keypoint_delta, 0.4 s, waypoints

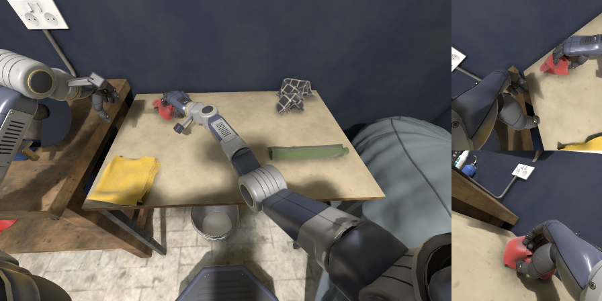R -234 463 612, -54 71 45, -54 -71 46, 34, tips 15 21 124, 21 70 126, 4 69 125, -12 71 122, -28 68 109. L -351 342 454, -1 98 18, 5 18 -98, 60, tips 15 -9 125, 21 -84 125, 4 -84 126, -13 -85 121, -27 -84 111. Base. Head -3 50. Camera 1304, 0 77 64, 100 0 0

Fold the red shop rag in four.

R501501500490488507506508493t500507500i500490500m500492500r500490500l500492500 L500500499500500497500498505t500500500i501500500l499496498 B500500500 E497500
